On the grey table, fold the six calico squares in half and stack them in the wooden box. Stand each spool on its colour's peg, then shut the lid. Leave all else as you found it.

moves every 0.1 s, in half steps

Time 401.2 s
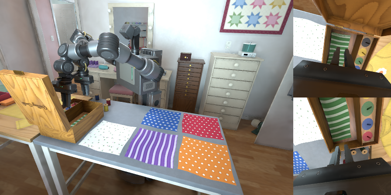C526 R403605470500600499404500527015e382521528 L391605428495598483404500527015e455524434

R492500504500486500500 L514500498503486500500e507494498
R488500506500476500500 L522500497503476500500e512488497
R482500506500468500500 L530500498506468499500e517486495
R479498507500464500500 L534500499506464499500e517492488
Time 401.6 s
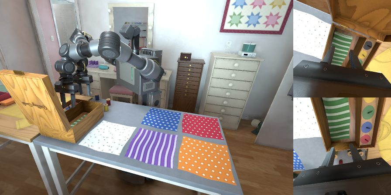C526 R401605471500600499401500512045e381521529 L395605428498599485401500512045e457522433

R479498504502464501500 L536500500506464499500e519496482
R480498502500464500500 L536500503506464499500e521492483
R482500501500464500500 L535500504506464499500e523488487
R480500499500464500500 L535500507506464499500e524492486
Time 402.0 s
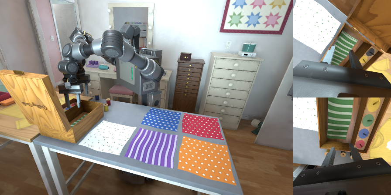C526 R397605471500600499401500487045e380519531 L402605428501599489401500487045e461520430

R478500498499464502500 L534498509506462502500e526498480
R480500497500464503500 L534500509506464502500e527500475
R482500494502464501500 L533500510506464502500e528494481
R483500492500464500500 L533500513506464502500e527490485
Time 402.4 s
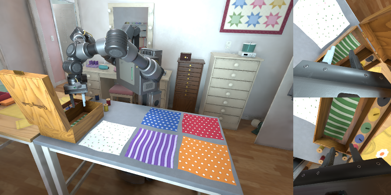C526 R393605470500600499407500462045e381518531 L409605430502600493407500462045e467519426

R482500491500464500500 L532500515506464502500e528492484
R480498489500464500500 L532498518506464502500
R484500488500464500500 L531500519506464502500
R486500486500464500500 L530500516506464502500
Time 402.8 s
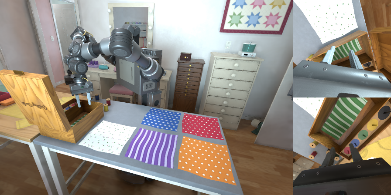C526 R389605468500600499420500440045e383518530 L415605433502600497420500440045e473519422

R487500484500466500500 L528500517503464502500
R488500486499472502500e517494491 L522500517503470502500
R491500493499478502500 L516500515503478502500
hold
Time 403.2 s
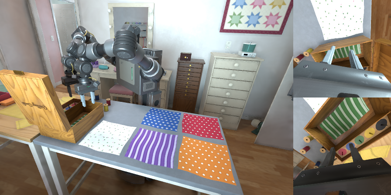C526 R387605466500600499433500425045e386517529 L420605436500600500434500425045e477520418

R498498499500496500500
L502500501
R500500500
hold
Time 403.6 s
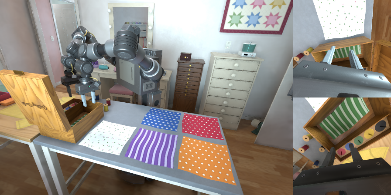C526 R387605465500600499435500424045e386517529 L420605437500600500435500424045e478520418

B500500504
B500500515
B500500532
R504500495 L503500497 B500500547
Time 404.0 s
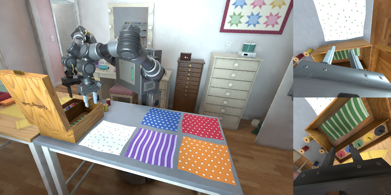C526 R390605461500600499438500421045e387517524 L425605434500600500439500421045e484520417

L504500495500498500500 B500500559
L506500497 B500500566
B500500568
R501498502500498500500 B500500566
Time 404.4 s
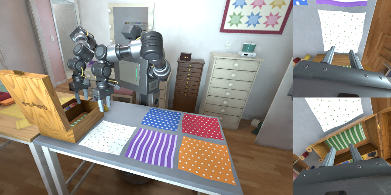C526 R410605443500600500455500411045e394517504 L450605423500600500456500410045e509520419

B500500560
R498500501500500500500 B500500550
B500500537
R497500502 B500500521
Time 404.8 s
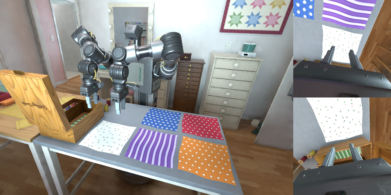C526 R428605432500600500469500405045e403517490 L470605418500600500470500405045e530520423

R495500503 L494498501
hold
hold
hold
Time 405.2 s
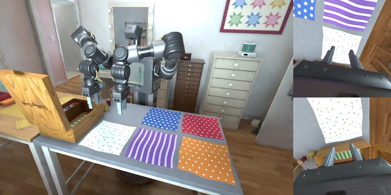C526 R428605431500600500471500404045e403517489 L470605418500600500471500404045e531520424

hold
R500516500 L500518500
R496538502 L496538502
R492564502 L492564502500502500500
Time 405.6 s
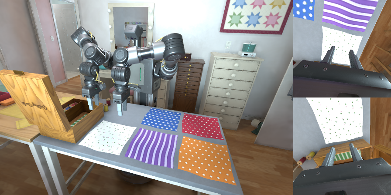C526 R429608432500600500471500404045e402519488 L471608419500600500471500404045e530522423

R491580500 L491580500
R494590501 L494590501
R496590502 L496590500e481552478
R496590502 L496590502
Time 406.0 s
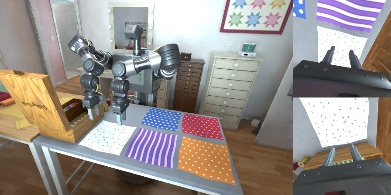C526 R427625432500600500470500404045e398529483 L469625418500600500470500404045e526533418

R498590501e498554476 L496590502
R498590501 L498590501
R500588500 L500588500
R500572500500502500500e490568481 L502572499
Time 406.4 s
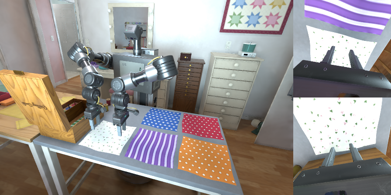C526 R427643432500600500471500404045e398541478 L469643419500600500470500404045e522545414

R500554500 L501552502
R500528500 L501528502
hold
R501500502 L500500500
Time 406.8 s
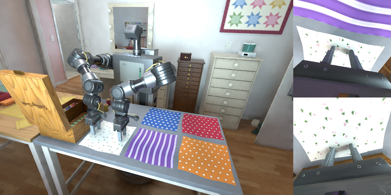C526 R427650432500600500470500405045e397548476 L469651419500600500470500404045e521550413

hold
hold
L500500500
R500502500 L501502502
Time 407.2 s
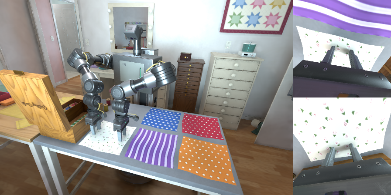C526 R427651432500600500470500405045e397548477 L469651419500600500470500404045e521550413

R501504502 L501504502
R501506502 L500506500
R500506500 L500506500
R500508500 L500508500
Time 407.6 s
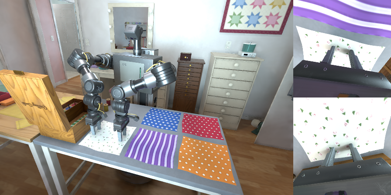C526 R427651432500600500470500405045e397548476 L469651419500600500470500404045e521551413

hold
L500506500
R500506500
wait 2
R500506500500500500493 L500506500500500500493
hold
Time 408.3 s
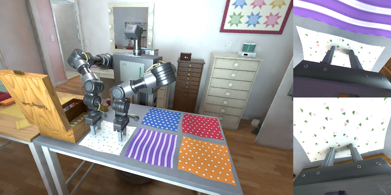C526 R427651432500600500470500405044e397549476 L469651419500600500470500405040e521551413

hold
R499506498500500500493 L499504498500500500493
L499506498
R499506498500500500493 L499506498500500500493
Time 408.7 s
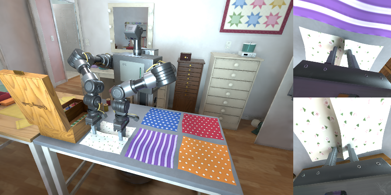C526 R427651432500600500470500405027e397549476 L469651419500600500470500405026e521551413

hold
R500506500500500500493 L501506497500500500493
hold
R499508498500500500493 L501506497500500500493
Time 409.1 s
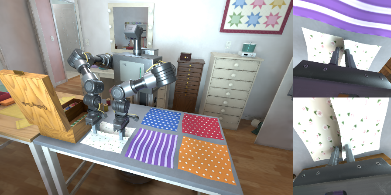C526 R427651432500600500470500405014e397549476 L469651419500600500470500405013e521551413

R499506498
R499506498500500500495 L500506500500500500495
hold
R499506498500500500497 L500506500500500500497
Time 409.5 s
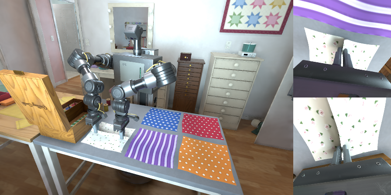C526 R427651432500600500470500405002e397549476 L469651419500600500470500405002e521551413

hold
R498506501500500500497
hold
L500508500502500499497
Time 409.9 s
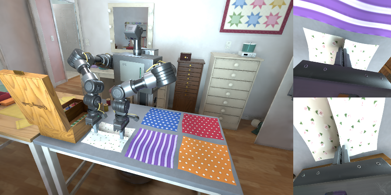C526 R427651432500600500470500405002e397549476 L469651419500600500470500405002e521551413

L502506499
hold
L500506500500500500500
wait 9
R500494500 L500494500
R500480500 L500480500
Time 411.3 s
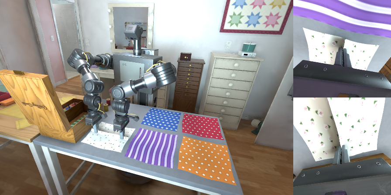C526 R427651432500600500470500405002e397548476 L469651419500600500470500405002e521551413

R499456498 L500458500
R500440500 L501440502
R501432502 L499432503
R501434502 L500432500
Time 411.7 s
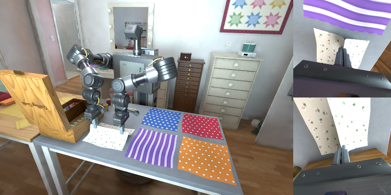C526 R427641432500600500470500405002e396541479 L469640419500600500470500405002e524544414

R500434500 L499434498
R500434500 L500434500e509450516
R502434499 L498434501
R501434502e512452518 L498434501
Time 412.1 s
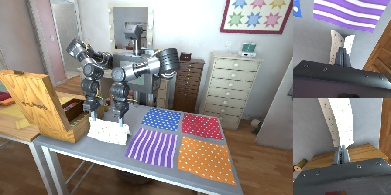C526 R427627432500600500470500405002e397533482 L469627419500600500470500405002e526534417

R498434501 L500434500
R500434500 L499434498500502500500
R500434504502508499500 L496436493499510498500
R499438512502518499500 L491438487500518496500
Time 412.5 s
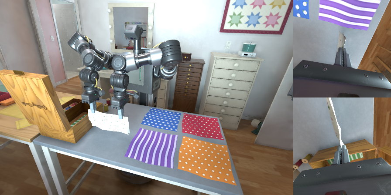C526 R427614432500600500468500405002e398524486 L468614418500600500468500405002e528527420

R498444517500526500500 L482444480500526496500e476458527
R499452519500532500500 L478450476497532495500e468454533
R501458520499534498500 L475458475495536496500e463460533
R503464519499536498500 L475464475495536496500e462470530
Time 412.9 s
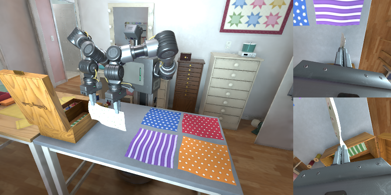C526 R427604436501600500449500414002e396519490 L464604414503600498449500414002e522518426

R505466518500536500500 L472468474495534496500
R505470518502536499500 L472470474495534496500
R507474517501534497500 L472472477495534496500
R509476516499534498500 L471476479495536496500
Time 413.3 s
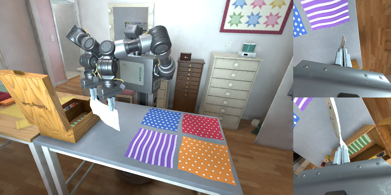C526 R428598439502600499430501429002e394516493 L459598409505600495430500429002e514514432

R509478513500534500500 L469478480495536496500
R509478513500536500500e505482513 L467478481496536497500
R511480512500536500500e509476516 L467480481495534498500
R513482511500534500500e508480514 L468482483495534498500
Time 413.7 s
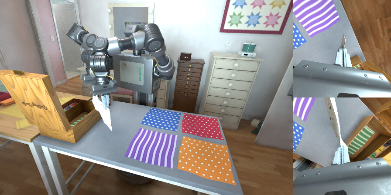C526 R430593442501600498414500448002e394513495 L453593405506599491414500448002e506512436

R514484509499534498500e504490507 L465484485495536498500
R513486507499536498500 L463486486495536498500
R512488505499536498500 L462488489495536498500
R514492504500534500500e508492502 L465490489495534498500
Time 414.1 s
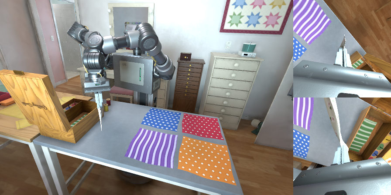C526 R432590443502600498404501471002e395512496 L445590402504599486404500471002e499512441

R513494502500528500500e514488504 L471494493495528498500
R510496501498520501500e512488505 L479498495496520500500e487508500
R507498501 L489500497
R503500501500504500500 L496500497498504501500
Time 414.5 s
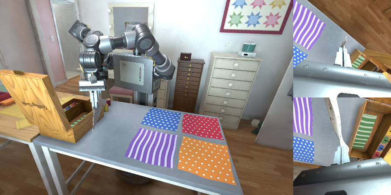C526 R434590444501600497401500485002e397510497 L441590401503598483401500485002e495513442

hold
hold
hold
R500500500
hold
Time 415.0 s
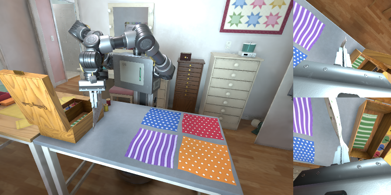C526 R434590444501600497401501485002e397510497 L441590401502598482401500486002e496513442

Le499512489
Le501520481
Le498526479
hold
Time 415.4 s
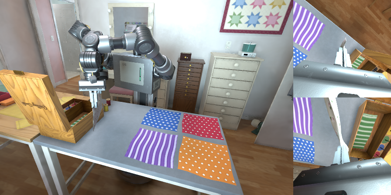C526 R434590443501600497401501485002e397510497 L441590400502598483401500486002e496516439

hold
hold
hold
B500500495
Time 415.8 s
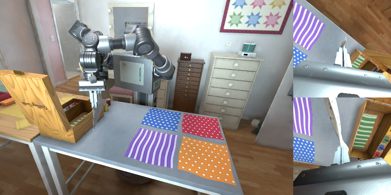C526 R434590444501600497401500486002e397510497 L441590401503598482401500486002e496517439

B500500482
B500500466
R495500503 L493500504 B500500452
B500500441
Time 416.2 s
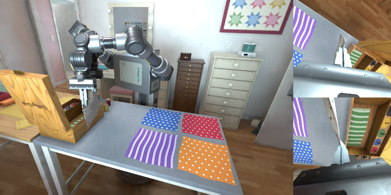C526 R423590450500600497400500497002e393510505 L424590407500598482400500497002e485517439

B500500434
R500498503 B500500431
B500500434
B500500439
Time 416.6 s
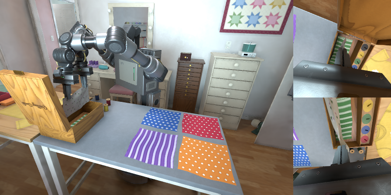C526 R403590467500600497402501517002e385510526 L396590424497598483402500518002e463517442

B500500448
R501500499 B500500462
B500500477
R504500495 L504500495
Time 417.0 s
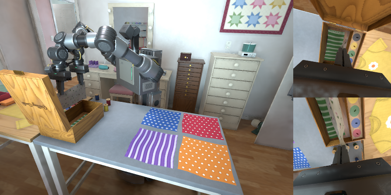C526 R395590476500600497404501527002e383510539 L383590434495598483404500528002e450517446

R505500496
hold
L503500500
hold
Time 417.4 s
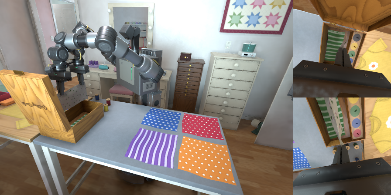C526 R396590475500600497404500527002e383510539 L384590433495598483404500527002e450517446

hold
hold
hold
hold
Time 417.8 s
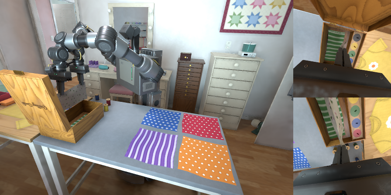C526 R396590475500600497404500527002e383510539 L384590433495598483404500527002e450517446

hold
hold
R498506496 L498506496
R496512492 L496512492e496502502
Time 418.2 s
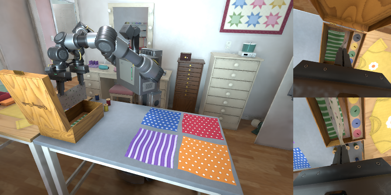C526 R396590475500600497404501527002e383510539 L384590433495598483404500527002e450517446

R493520487 L491520485e495504504
R488526483503500500500 L488526483e492510501
R487532485 L488532486
R489534489 L489534489
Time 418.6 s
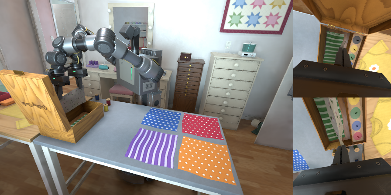C526 R394596472500600498404500527002e383514535 L382596430495598483404500527002e448519446

R490534493 L490534493
R493534500 L491534498
R493534502 L492536504500498500500
R492536504 L492536504
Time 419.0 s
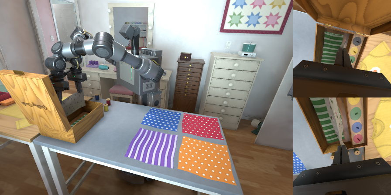C526 R392603472500600498404500527002e381518533 L380603430495598483404500526002e446524444

R492536504 L493536502
R493536502 L493536502
R492536501 L493536502
R490536503 L490534503
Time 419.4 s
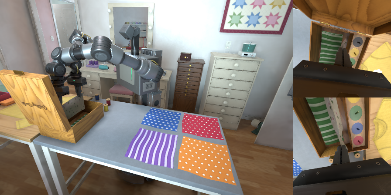C526 R390610472500600498404500527002e378523533 L379610430495598483404500526002e444528443

R486536505 L488534503
R485534506e491514498 L486534505
R488534503e492514497 L488534503
R493534502 L493536502
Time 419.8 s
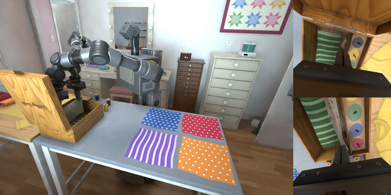C526 R388617473500600498404500527002e375526532 L376617431496598483404500526002e441533444

R502534501 L500534500
R508534499 L508534499
R519530495 L516530495
R526526492 L525526494
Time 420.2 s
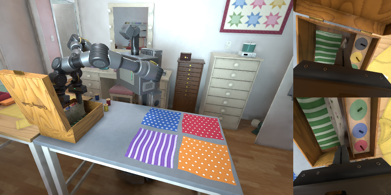C526 R390624472500600498404500527002e374531530 L378624430495598483404500526002e441536441

R529522492 L529522492
R529520492 L530522493
R529520492 L529522492
R529522492 L529522492
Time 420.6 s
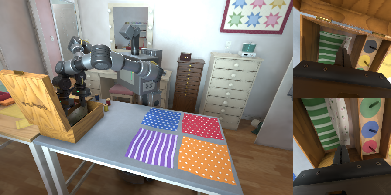C526 R396628471500600498404500527002e376534526 L384628429495598483404500526002e444537435

R529524492 L529522492
R529522492 L529522492
R528522494 L529522492
R528524494 L529522492
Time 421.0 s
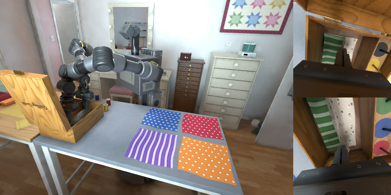C526 R401633469500600498404500527002e378537523 L390633427495598483404500526002e448539430

R526524492 L528524494
R529524492 L526524492
R529524492 L526524492
R526524492 L529524492
